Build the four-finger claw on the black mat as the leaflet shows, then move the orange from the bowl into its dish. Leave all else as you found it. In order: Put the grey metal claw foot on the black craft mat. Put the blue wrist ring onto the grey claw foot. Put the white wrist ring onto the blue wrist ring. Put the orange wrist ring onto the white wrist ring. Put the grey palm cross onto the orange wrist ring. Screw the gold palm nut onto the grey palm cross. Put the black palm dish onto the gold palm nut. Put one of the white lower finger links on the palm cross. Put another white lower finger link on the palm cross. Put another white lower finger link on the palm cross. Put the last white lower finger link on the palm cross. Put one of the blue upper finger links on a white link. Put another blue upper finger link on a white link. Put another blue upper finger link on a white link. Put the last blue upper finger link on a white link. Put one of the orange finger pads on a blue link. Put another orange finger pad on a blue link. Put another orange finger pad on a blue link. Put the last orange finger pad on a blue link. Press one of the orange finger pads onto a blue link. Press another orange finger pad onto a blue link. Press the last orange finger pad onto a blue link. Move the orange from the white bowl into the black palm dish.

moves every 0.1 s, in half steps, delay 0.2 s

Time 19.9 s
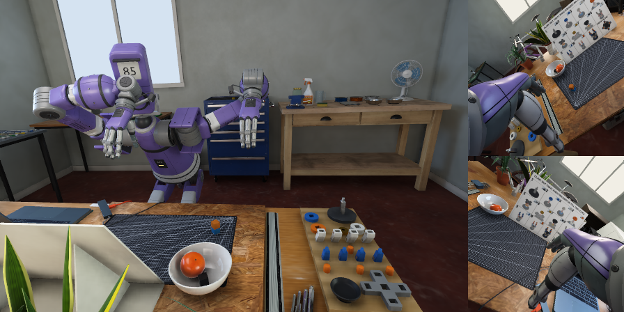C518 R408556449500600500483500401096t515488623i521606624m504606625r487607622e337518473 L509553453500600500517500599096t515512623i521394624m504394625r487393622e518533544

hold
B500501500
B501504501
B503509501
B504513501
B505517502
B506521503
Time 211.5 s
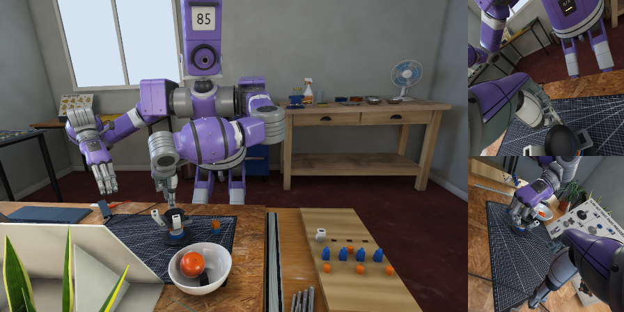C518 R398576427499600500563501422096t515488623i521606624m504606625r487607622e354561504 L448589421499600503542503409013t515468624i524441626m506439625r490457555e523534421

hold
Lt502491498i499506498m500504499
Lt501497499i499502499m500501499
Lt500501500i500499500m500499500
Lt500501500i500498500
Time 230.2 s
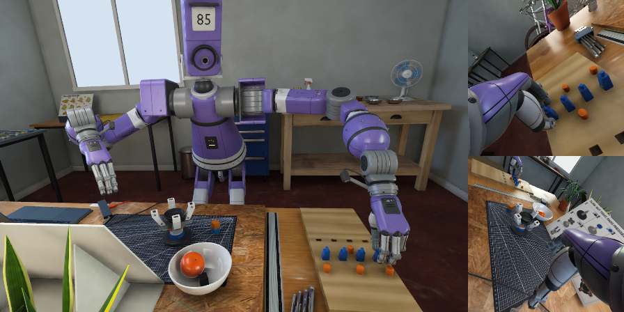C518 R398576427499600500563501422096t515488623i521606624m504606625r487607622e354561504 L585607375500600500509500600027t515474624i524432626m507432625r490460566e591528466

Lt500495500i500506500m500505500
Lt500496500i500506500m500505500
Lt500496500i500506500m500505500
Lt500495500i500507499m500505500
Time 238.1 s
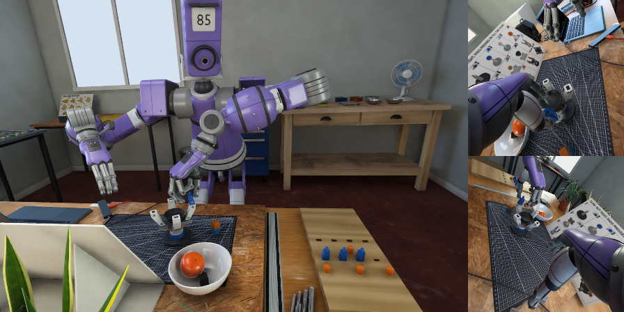C518 R398576427499600500563501422096t515488623i521606624m504606625r487607622e354561503 L463582412506600504587493549029t514475625i524431626m506432626r490459564e554511430

L500498500
L500496500
L501488498
L505476498
L518466496500496500500
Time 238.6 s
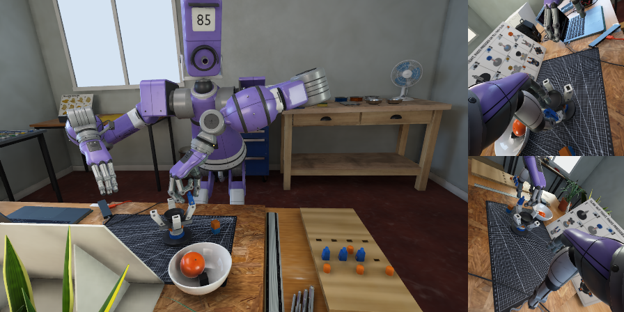C518 R398576427499600500563501422096t515488623i521606624m504606625r487607622e354561503 L463581412506600504587493549029t515475625i524431626m506431625r490460566e554510430

L534462491500492500500e531478523
L557468482497486501500e548484534
L576482476497482501500e557498541
L588494474498478499500e565508548
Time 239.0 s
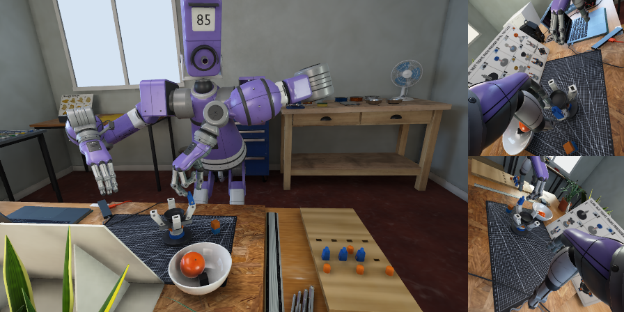C518 R398576427499600500563500422096t515488623i521606624m504606625r487607622e354561504 L469574410506600503584493553029t515475625i524431626m506431625r490460566e561507435

L596506471498476499500e565516552
L599512470497476501500e563524556
L599516470499476502500e556524556
L602518470500476500500
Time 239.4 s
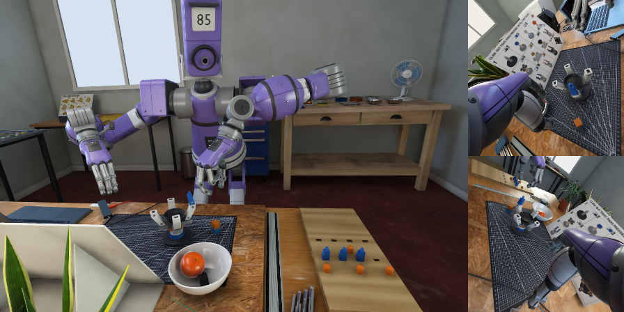C518 R399576427500600500563500422096t515488623i521606624m504606625r487607622e354562503 L489573404505600502574495567029t515475625i524431626m506431625r490460566e576510446

L599520470498476499500
L596522471498476499500
L599524470498476499500
L596524471497478501500e526518545
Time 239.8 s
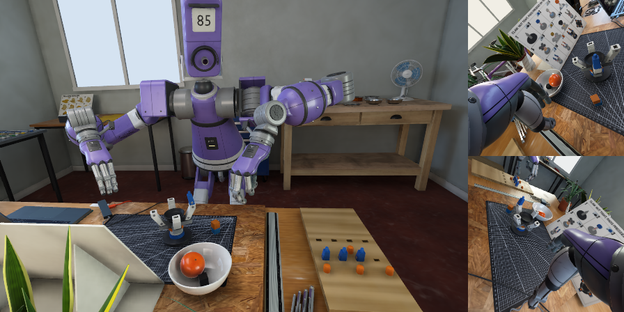C518 R398576427500600500563500422096t515488623i521606624m504606625r487607622e354562503 L511577397503600502560496580029t515475625i524431626m506431625r490460566e586517459

L596524471497476501500
L596526471498476499500
L596528471498476499500
L599530470499476502500
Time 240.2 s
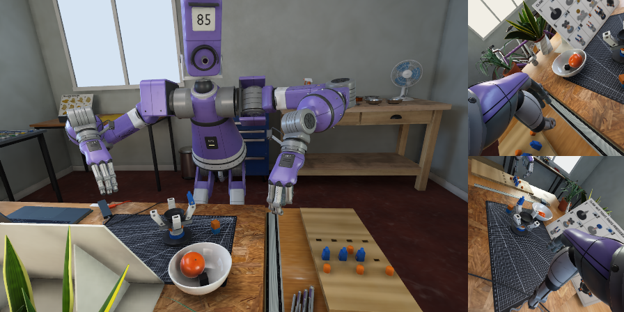C518 R398576427499600500563501422096t515488623i521606624m504606625r487607622e354561504 L532583390502600501545498589029t515475625i524431626m506431625r490460566e591521467

L596532471499476502500
L596534471498476499500
L594532472498478499500
L588532474497478501500e502500496
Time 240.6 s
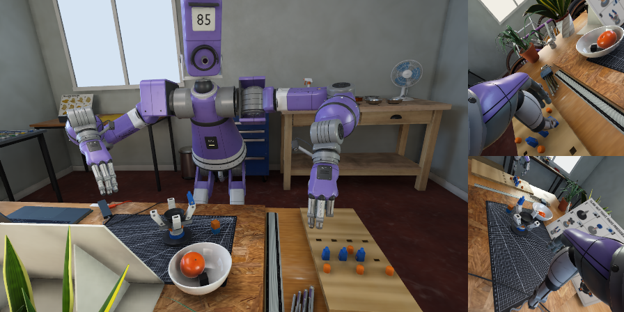C518 R399576427499600500563500422096t515488623i521606624m504606625r487607622e354561504 L553590384501600501528499596029t515475625i524431626m506431625r490460566e593524471

L577530477497480501500
L561524482498486499500
L542518488500490500500
L523508491500494500500
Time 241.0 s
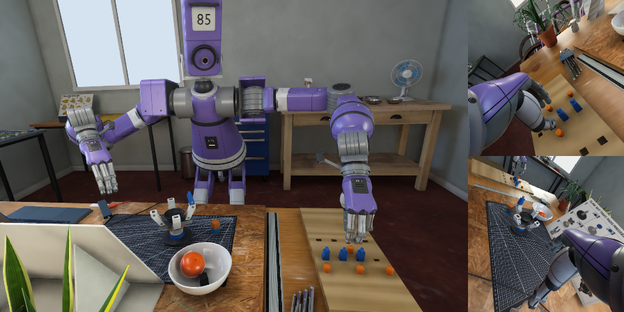C518 R398576427499600500563501422096t515488623i521606624m504606625r487607622e354561504 L571596378500600500514500599029t515475625i524431626m506431625r490460566e593525470

hold
hold
hold
hold
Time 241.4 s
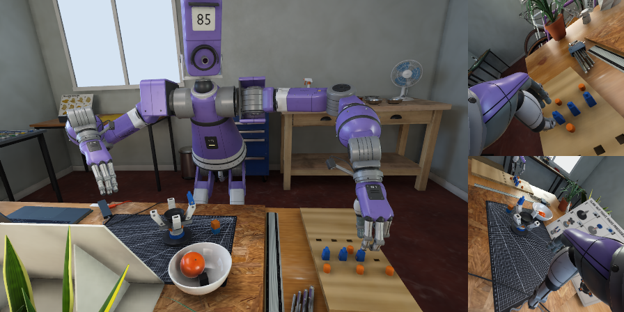C518 R398576427499600500563501422096t515488623i521606624m504606625r487607622e354561504 L575598376500600500510500600029t515475625i524431626m506431625r490460566e592525469

L500506500
L498512499
L497522501
L497530501500498500500
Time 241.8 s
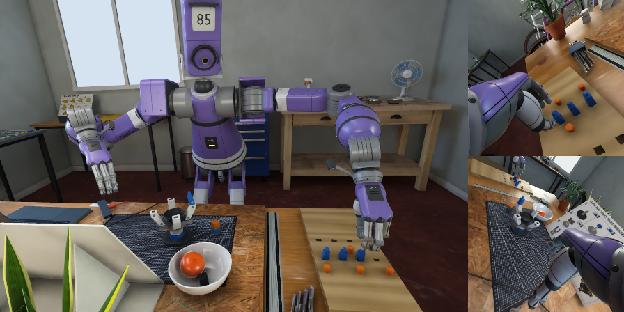C518 R398576427499600500563501422096t515488623i521606624m504606625r487607622e354561504 L575599376500600500510500600029t515475625i524431626m506431625r490460566e592525469

L498530499
L500528500
L500520500
L500512500
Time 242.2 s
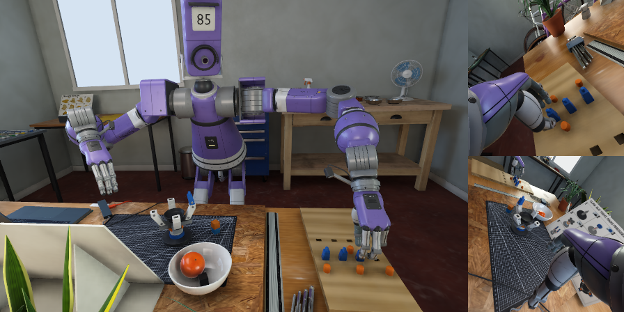C518 R398576427499600500563501422096t515488623i521606624m504606625r487607622e354561504 L575606376500600500509500600029t515475625i524431626m506431625r490460566e591527467

hold
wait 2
Lt500494500i500507500m500505500
hold
Lt500494500i500507500m500505500
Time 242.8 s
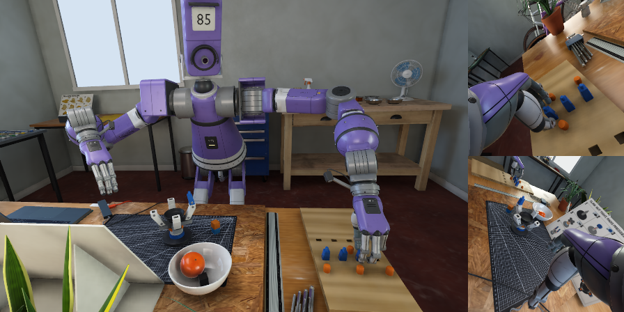C518 R398576427499600500563501422096t515488623i521606624m504606625r487607622e354561504 L575607376500600500509500600029t515475625i524431626m506431625r490460566e591527466

Lt500495500i500507500m500505500
Lt500495500i500507500m500505500
Lt500495500i500507500m500505500
Lt500500499i499502499m500506500
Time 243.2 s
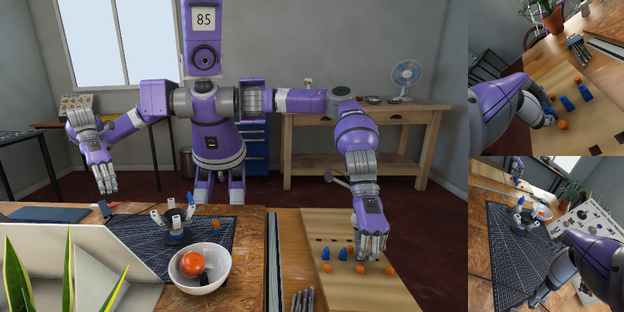C518 R398576427499600500563501422096t515488623i521606624m504606625r487607622e354561504 L575607376500600500509500600014t515468625i524440626m506438626r490460566e591527466

Lm500506500
Lt500495498i499506498m500501499
Lt501489498i499507499m500500499r500500499
Lt501487497i499507498m500501498r500500497
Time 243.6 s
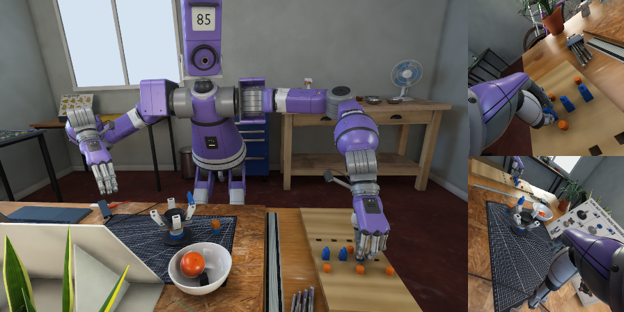C518 R398576427499600500563501422096t515488623i521606624m504606625r487607622e354561504 L575607376500600500509500600011t515469624i524442626m506444626r490460566e591527466

Li499507498m500503498
L500498500i499508497m500504498r500500497
L500492500r500500497
L500480500
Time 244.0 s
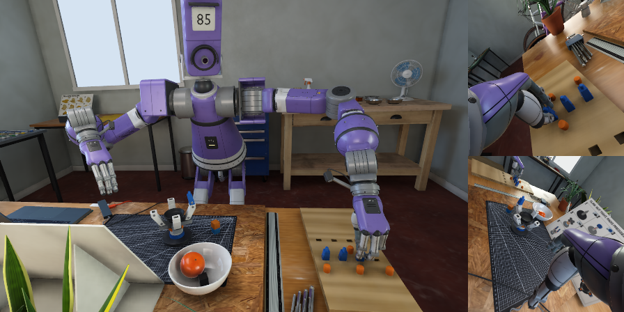C518 R398576427499600500563501422096t515488623i521606624m504606625r487607622e354561504 L575607376500600500509500600009t515466624i525443626m506442625r490460563e591527466

L497466501r500500497
L487450502t501489497r500499497
L474442507500498500500
L456438511500494500500t502488497r500499498
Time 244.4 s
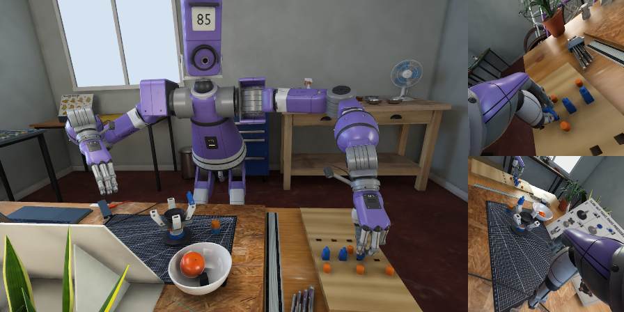C518 R399576427499600500563501422096t515488623i521606624m504606625r487607622e354561504 L574602377500600500509500600008t514466624i525444626m506442625r490460559e592526469

L436444519500494500500i497508498m500504498r500499498
L420452524500492500500t503486496m500505497
L406458528500490500500i497509497r500499499
L404464529500490500500m499505498r500499499
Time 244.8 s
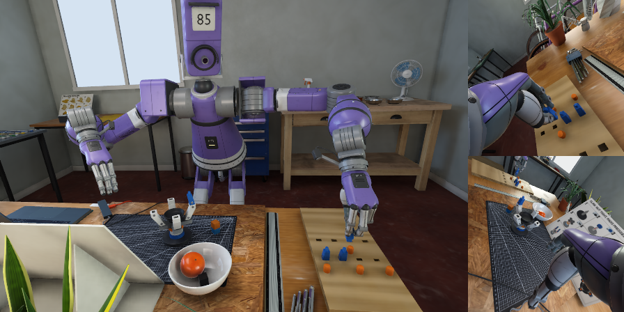C518 R398576427499600500563501422096t515488623i521606624m504606625r487607622e354561504 L565590379500600500506500600008t514466625i525444626m506442625r490458557e593525472

L404468529502490501500
L404468529502490501500
L401468530502492501500e477476454
L398470530502492501500e469470443
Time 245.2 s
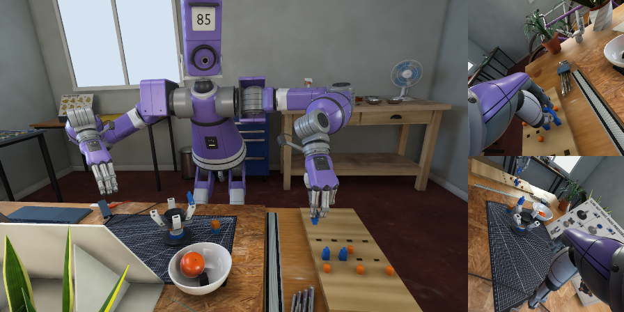C518 R398576427499600500563501422096t515488623i521606624m504606625r487607622e354561504 L542581387500600500497500600008t514466625i524444626m506442625r490457555e591522467

L397472532500490500500e463466438
L402474532500490500500
L400472531502490501500
L400474531502490501500
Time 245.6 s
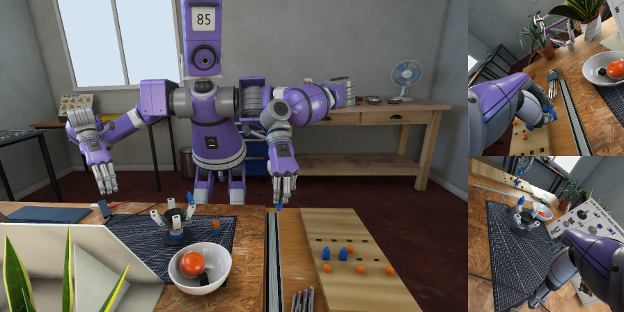C518 R399576427499600500563501422096t515488623i521606624m504606625r487607622e354562503 L520574394500600499490501599008t514466625i524444626m506443625r490457555e583515453

L399478533502490501500e419464426
L398478535502490501500e410460430
L398478535500490500500e401468435
L398480535500490500500e393472442
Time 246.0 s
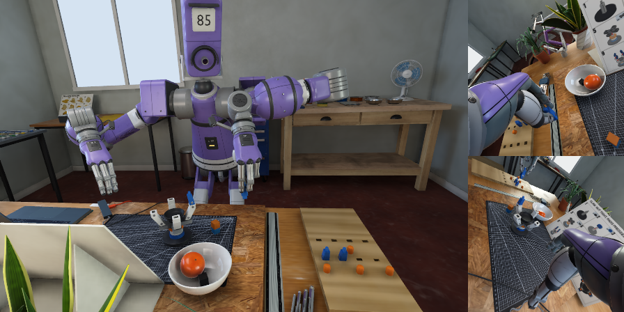C518 R398576427499600500563501422096t515488623i521606624m504606625r487607622e354561503 L498569402500600500482500598008t514466625i524444626m506443625r490457555e565508438

L399484533502490501500e387474452
L399490533502490501500e385482460
L403500535500490500500e386494468
L406514532499492502500t504486496m500504498e388500477
